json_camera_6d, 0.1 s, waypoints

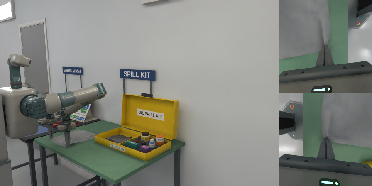R -558 404 1804, 2 99 16, 67 -13 73, 1. L -756 376 1980, 2 99 16, -67 13 -73, 2. Base. Camera 697, -1 -99 -16
{"right": {"position": [-0.558, 0.404, 1.804], "rotation": [-0.742, -0.093, 0.663, 0.670, -0.129, 0.731], "gripper": 0.001}, "left": {"position": [-0.756, 0.376, 1.980], "rotation": [0.744, 0.096, -0.661, -0.668, 0.131, -0.732], "gripper": 0.002}, "base": [0.000, 0.000, 0.000]}

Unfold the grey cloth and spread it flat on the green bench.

{"right": {"position": [-0.558, 0.411, 1.803], "rotation": [-0.743, -0.094, 0.663, 0.669, -0.127, 0.732], "gripper": 0.000}, "left": {"position": [-0.757, 0.383, 1.981], "rotation": [0.744, 0.095, -0.661, -0.668, 0.130, -0.733], "gripper": 0.000}, "base": [0.000, 0.000, -0.001]}
